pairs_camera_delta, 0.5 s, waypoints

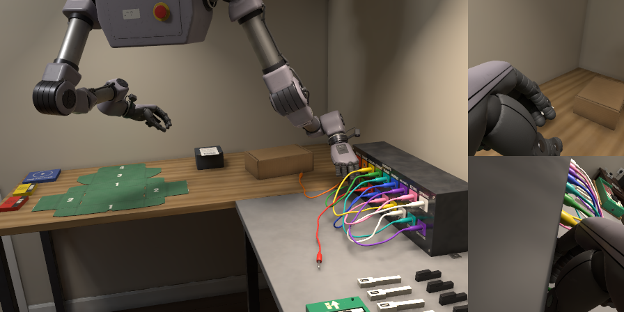R 398 91 1426, 15 96 23, 6 23 -97, 20, tips 15 29 124, 22 64 125, 5 65 125, -11 40 66, -27 37 60. L -259 -111 1594, 71 69 15, -31 49 -82, 22, tips 15 -28 124, 22 -65 125, 5 -66 125, -11 -40 66, -27 -38 59. Base. Camera 596, -6 -95 -29

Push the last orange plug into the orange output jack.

R: position x=-23 y=-39 z=-2 rotation rx=+0.5 ry=-0.1 rz=+0.2 grip=-1 thumb thumb_x=+0 thumb_y=+0 thumb_z=+0 index index_x=+0 index_y=+1 index_z=+1 middle middle_x=+0 middle_y=+0 middle_z=+0 ring ring_x=+0 ring_y=+0 ring_z=+0 little little_x=-1 little_y=+0 little_z=+0 | L: position x=+0 y=+0 z=+0 grip=+1 thumb thumb_x=+0 thumb_y=+0 thumb_z=+1 index index_x=+0 index_y=+0 index_z=+0 middle middle_x=+0 middle_y=-1 middle_z=-1 ring ring_x=+0 ring_y=+0 ring_z=+0 little little_x=+0 little_y=+0 little_z=+0 | base forward=+0 left=+0 turn_left=+0.0
